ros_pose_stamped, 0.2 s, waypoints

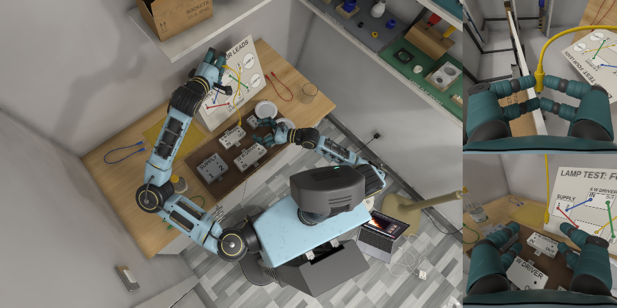R 457 -66 210, 64 71 -29, 74 -67 0, 60, tips 19 -38 131, 19 38 131, -19 38 131, -19 -38 131. L 589 43 565, 64 -71 -31, -14 28 -95, 7, tips 19 11 109, 19 -12 108, -19 -6 107, -19 6 107. Base. Camera 44 251 1260, 32 -15 -94, -41 -91 0
right_pose: {position: {x: 0.4574, y: -0.0656, z: 0.2104}, orientation: {x: -0.734, y: -0.325, z: -0.545, w: 0.241}}
right_gripper: {position: 0.0595}
right_thumb: {thumb_x: 0.0186, thumb_y: -0.0378, thumb_z: 0.1311}
right_index: {index_x: 0.0186, index_y: 0.0380, index_z: 0.1312}
right_middle: {middle_x: -0.0186, middle_y: 0.0380, middle_z: 0.1312}
right_ring: {ring_x: -0.0186, ring_y: -0.0380, ring_z: 0.1312}
left_pose: {position: {x: 0.5894, y: 0.0431, z: 0.5654}, orientation: {x: -0.258, y: 0.766, z: -0.540, w: 0.236}}
left_gripper: {position: 0.0066}
left_thumb: {thumb_x: 0.0186, thumb_y: 0.0108, thumb_z: 0.1091}
left_index: {index_x: 0.0186, index_y: -0.0120, index_z: 0.1085}
left_middle: {middle_x: -0.0186, middle_y: -0.0057, middle_z: 0.1072}
left_ring: {ring_x: -0.0186, ring_y: 0.0057, ring_z: 0.1072}
base: {forward: 0.0000, left: 0.0000, turn_left: 0.000}

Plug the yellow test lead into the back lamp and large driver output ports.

right_pose: {position: {x: 0.4572, y: -0.0596, z: 0.2068}, orientation: {x: -0.733, y: -0.326, z: -0.545, w: 0.245}}
right_gripper: {position: 0.0599}
right_thumb: {thumb_x: 0.0186, thumb_y: -0.0377, thumb_z: 0.1311}
right_index: {index_x: 0.0186, index_y: 0.0382, index_z: 0.1312}
right_middle: {middle_x: -0.0186, middle_y: 0.0382, middle_z: 0.1312}
right_ring: {ring_x: -0.0186, ring_y: -0.0382, ring_z: 0.1312}
left_pose: {position: {x: 0.5902, y: 0.0431, z: 0.5651}, orientation: {x: -0.258, y: 0.766, z: -0.540, w: 0.236}}
left_gripper: {position: 0.0000}
left_thumb: {thumb_x: 0.0186, thumb_y: 0.0064, thumb_z: 0.1065}
left_index: {index_x: 0.0186, index_y: -0.0036, index_z: 0.1026}
left_middle: {middle_x: -0.0186, middle_y: -0.0005, middle_z: 0.1037}
left_ring: {ring_x: -0.0186, ring_y: 0.0005, ring_z: 0.1037}
base: {forward: 0.0000, left: 0.0001, turn_left: 0.000}
